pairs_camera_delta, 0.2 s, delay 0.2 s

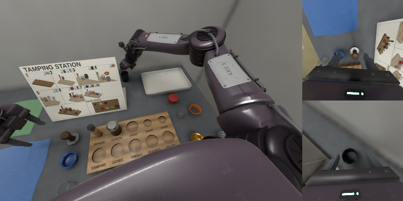R -183 -221 707, -47 22 85, 56 -67 49, 83. L -443 123 381, 0 58 82, -1 -82 58, 70. Base. Camera 544, 0 -58 -81

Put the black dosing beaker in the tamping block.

R: position x=-22 y=+21 z=+30 rotation rx=+0.1 ry=+0.0 rz=+0.1 | L: position x=+0 y=+0 z=+0 rotation rx=+0.1 ry=+0.0 rz=+0.0 | base forward=+0 left=+0 turn_left=+0.0
